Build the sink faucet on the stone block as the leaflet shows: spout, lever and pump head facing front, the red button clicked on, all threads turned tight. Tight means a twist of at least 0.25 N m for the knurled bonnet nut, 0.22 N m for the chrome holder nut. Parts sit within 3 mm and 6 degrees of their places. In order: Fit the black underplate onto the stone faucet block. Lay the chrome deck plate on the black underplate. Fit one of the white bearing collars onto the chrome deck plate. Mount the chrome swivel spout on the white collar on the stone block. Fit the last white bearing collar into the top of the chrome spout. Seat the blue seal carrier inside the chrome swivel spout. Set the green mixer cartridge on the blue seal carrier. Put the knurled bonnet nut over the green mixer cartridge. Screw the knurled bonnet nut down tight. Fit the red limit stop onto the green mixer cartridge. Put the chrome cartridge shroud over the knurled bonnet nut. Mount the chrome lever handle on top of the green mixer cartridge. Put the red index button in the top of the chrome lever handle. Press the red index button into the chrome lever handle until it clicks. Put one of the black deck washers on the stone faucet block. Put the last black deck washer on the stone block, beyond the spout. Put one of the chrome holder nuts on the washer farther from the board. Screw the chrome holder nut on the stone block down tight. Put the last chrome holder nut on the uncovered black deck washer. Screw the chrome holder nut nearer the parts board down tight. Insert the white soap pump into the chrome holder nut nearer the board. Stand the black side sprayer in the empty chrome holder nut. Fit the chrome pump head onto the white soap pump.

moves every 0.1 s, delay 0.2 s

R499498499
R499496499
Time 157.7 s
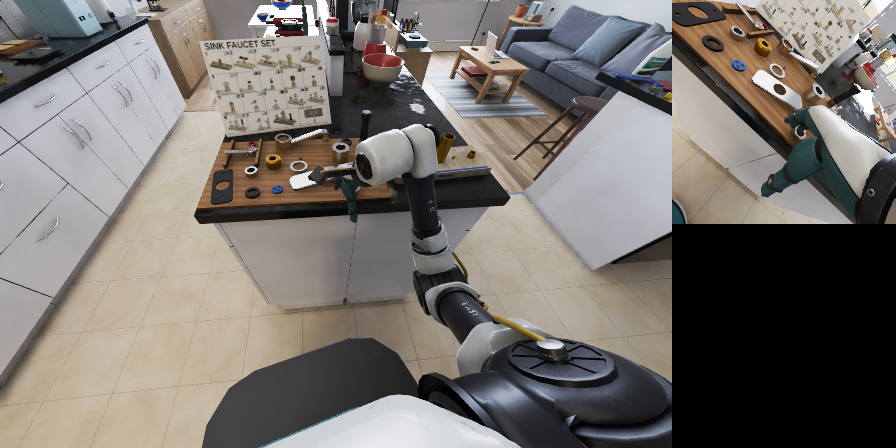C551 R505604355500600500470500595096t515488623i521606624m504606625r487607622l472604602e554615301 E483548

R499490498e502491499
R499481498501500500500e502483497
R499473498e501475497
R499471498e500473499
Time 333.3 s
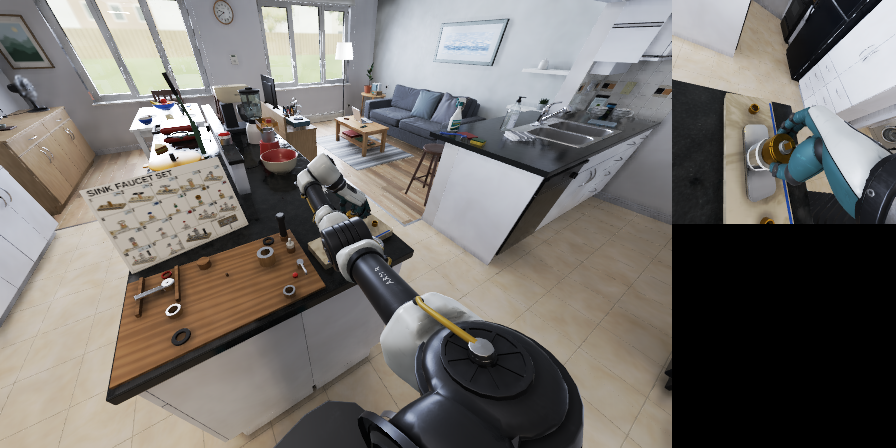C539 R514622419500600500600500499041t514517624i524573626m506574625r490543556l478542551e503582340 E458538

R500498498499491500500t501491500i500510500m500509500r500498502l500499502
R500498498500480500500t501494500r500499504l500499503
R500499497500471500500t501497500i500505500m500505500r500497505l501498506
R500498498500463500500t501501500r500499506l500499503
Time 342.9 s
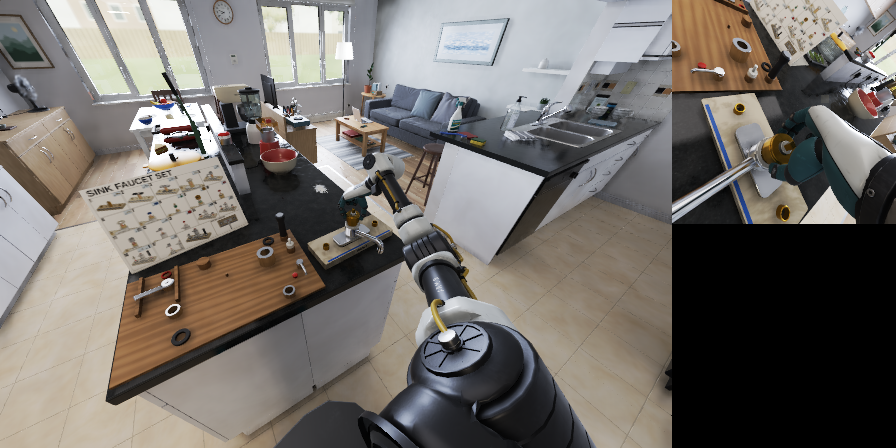C539 R513623419500600500405500532043t515516624i524574625m506574625r490540565l479539559e548590337 E458538

R500497499500531500500t503529493r500500497l501500498
R500498498501540500500l500500498
R500498498501544500500r500500497l500500498
R500498498500547500500
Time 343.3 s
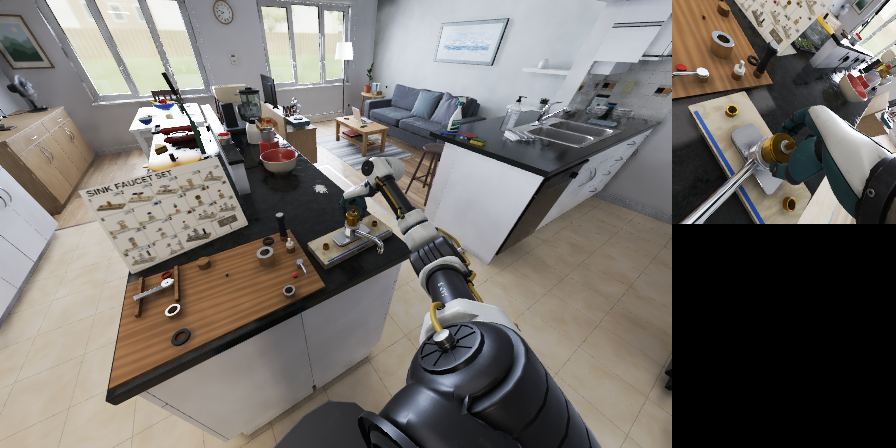C539 R513623419500600499415501552041t514517624i524573625m506573625r490540561l479540556e554593334 E458538

R500498499500549500500r500501497l500501498
R500498499500552500500
R500498499500553500500
R500498499500554500500r500501499l500501498
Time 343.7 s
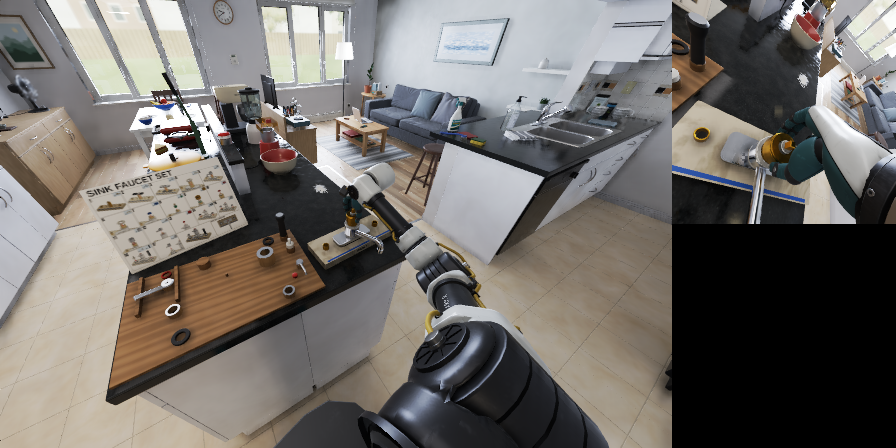C539 R513623420500600500464500593041t514517624i524574626m506573625r490540558l479540553e555601329 E458538

R500498498500555499500
R500498498499555499500
R499498498499555499500r499501499
R499498498499552499500
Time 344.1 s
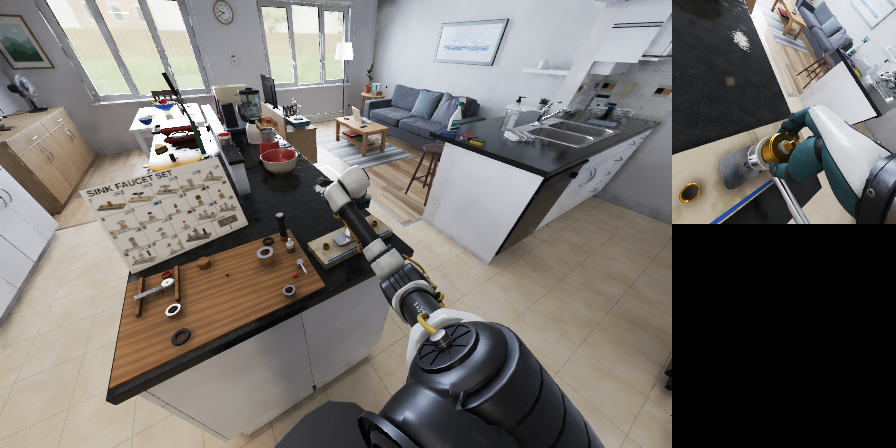C539 R513623420499600500546500589041t514517624i524573626m506573625r490542557l478542551e528607330 E458538

R499498498500548499500
R499498498500543499500
R499498498499537499500t506530492r500501500
R499498498499531500500
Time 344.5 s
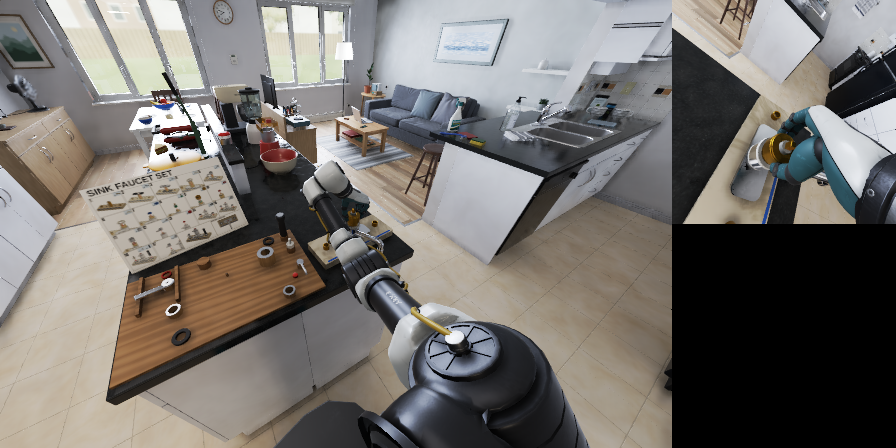C539 R514623420500600501593500538041t513517624i524573626m506573625r490542556l478542551e510596336 E458538

R499498498500521500500
R499498498500511500500
hold
hold
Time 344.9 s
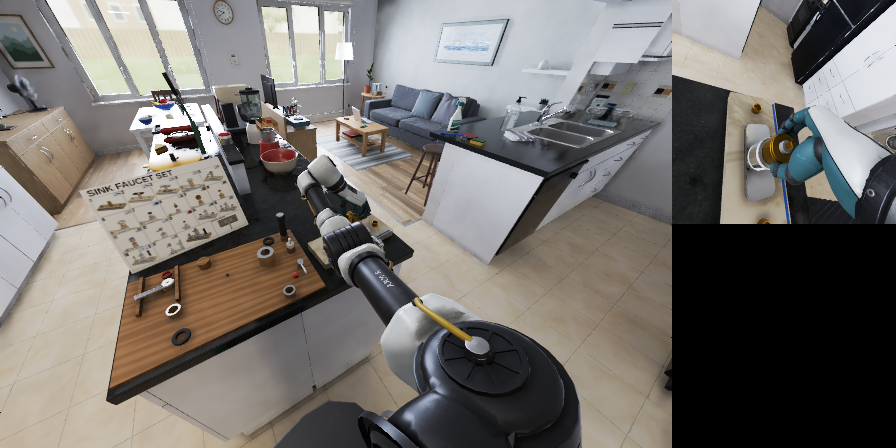C539 R514623420500600500600500502041t513517624i524573626m506573625r490543556l478542551e504584340 E458538

Rt506528493i499486496
R499498498500499501500t503514498i499493499m500493498
Rt500499500i500501500m500501500
R500498498499498501500t500497500i500502500m500502500
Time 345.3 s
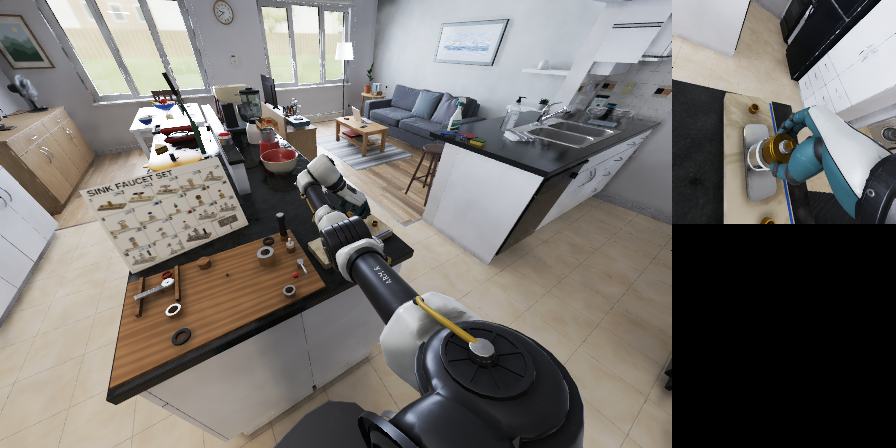C539 R514623420500600500600500499041t514517624i524574625m506573625r490543556l478542551e503582340 E458538

R499498499499496500500t500496500i500504500m500504500
R499498498499487500500t501492500i500509500m500509500r500499502l500499502
R499498497500477500500t501494500m500510500r500497504l500499503
R501498497500468501500t501497500i500505500r500498506l501498506
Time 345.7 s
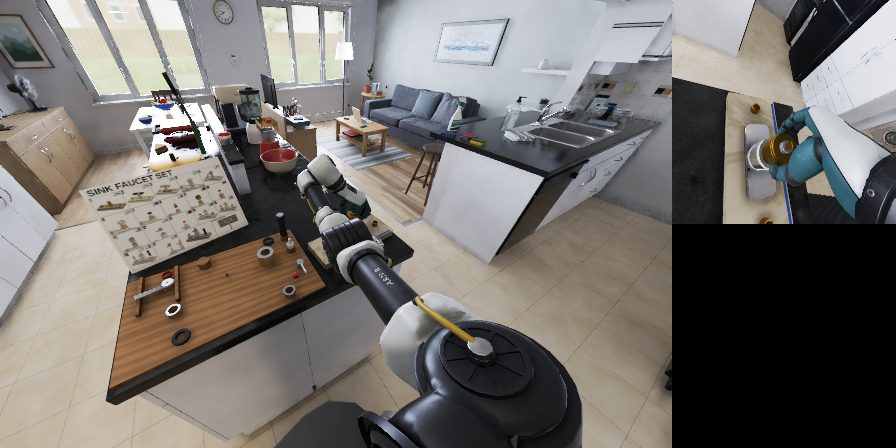C539 R513623420500600500600500504048t514514624i524577626m506577626r490543556l478542551e503583340 E458538

R501498498500460501500m500501500r500499503l500500504
R501498498500455500500t501501500r500500502l500500502
R500498499500451500500r500500502l500500502
R499498499500448500500t500501500
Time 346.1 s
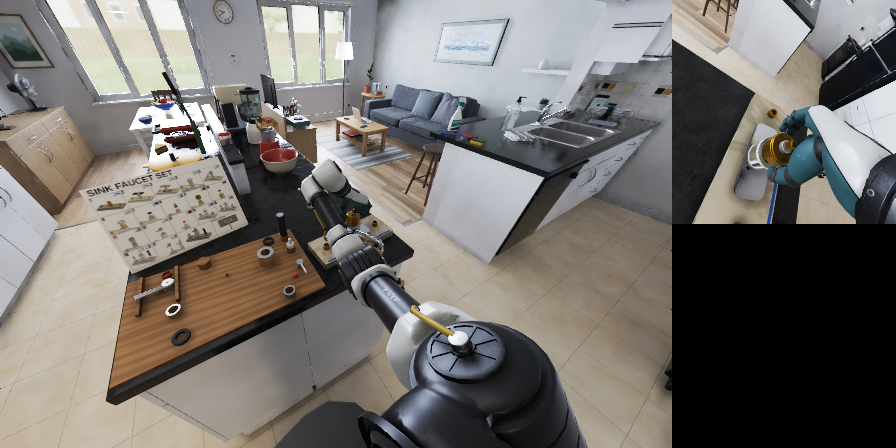C539 R514623419500600500587500550060t515509624i524584626m506585626r490541561l478540556e512599334 E458538

R499498499500447500500r500500502
R499498499500446501500r500500502l501500502
R499497499500446501500r500500502
R499497498500446501500r500500502
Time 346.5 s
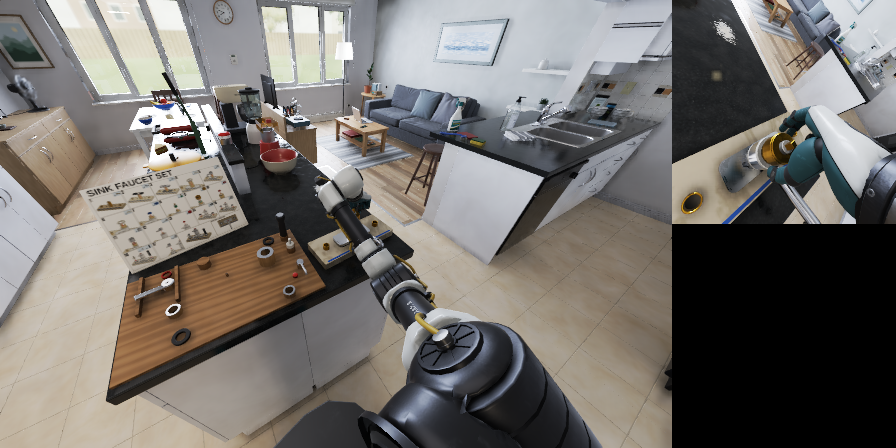C539 R513623420501600499531500595059t515510624i524584626m506584626r490540564l478540558e532608329 E458538

R499497498500448501500l500499501
R499497499500449502500
R499497499499452502500
R500497500499455501500
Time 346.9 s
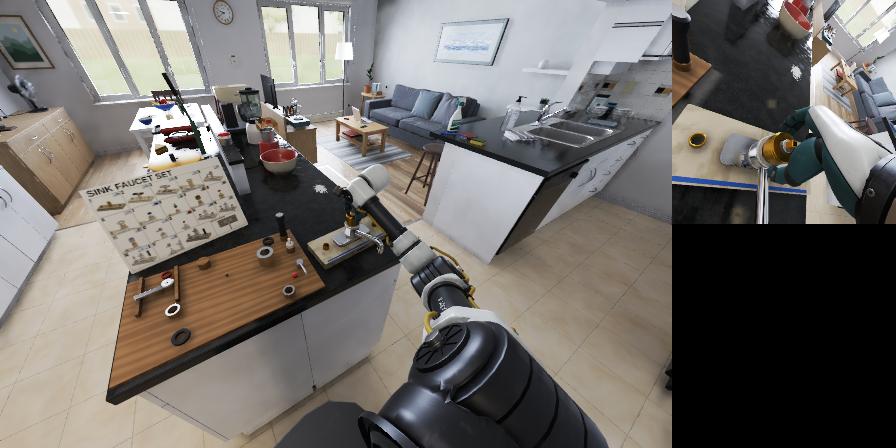C539 R513623419502600500458501591058t515510624i524584626m506584626r490540566l479539560e553602329 E458538

R500497500500458501500
R500498499500460501500
R499498498500472501500
hold
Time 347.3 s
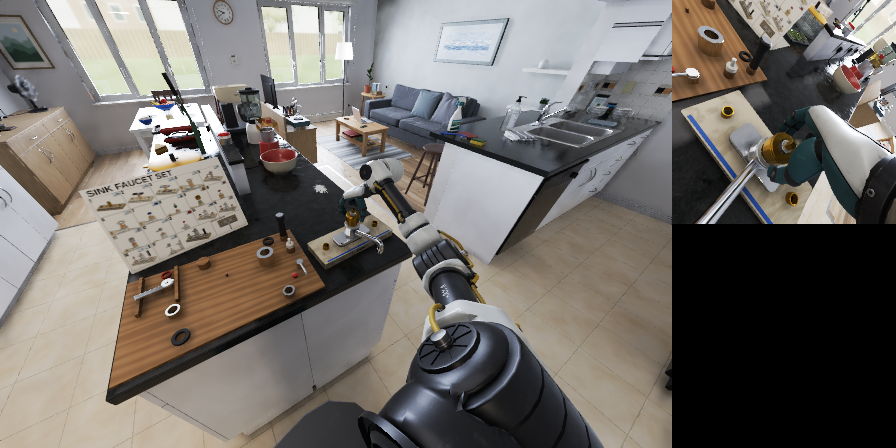C539 R513623419501600500410501543058t515510624i524584626m506584626r490540566l478539560e551592335 E458538

R500498498500497500500
hold
hold
Rt500505500i500496500m500495500
